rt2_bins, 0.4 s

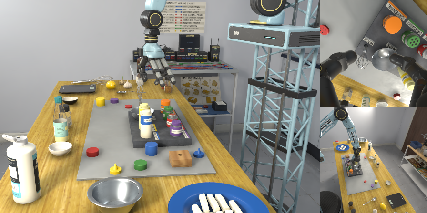R 538 -208 1097, 0 0 -100, -20 98 0, 63, tips 0 -45 170, 30 124 158, 0 42 171, -30 120 161. Base. Camera 1219 1116 1455, -46 -83 -31, -88 48 2

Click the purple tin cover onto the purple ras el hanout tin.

0 148 36 126 129 128 85 151 128 128 128 128 128 128 128 128 128 128 128 128 128 128 128
